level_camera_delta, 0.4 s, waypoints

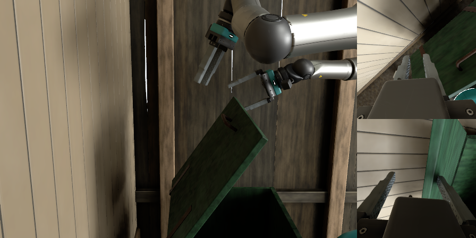R 190 215 1249, -91 40 3, 40 91 -1, 80. L 60 121 985, -44 90 0, 56 27 78, 25. Camera 992, 0 22 97, 100 1 0

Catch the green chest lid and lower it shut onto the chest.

R566564497500499504500 L513482499500500500554
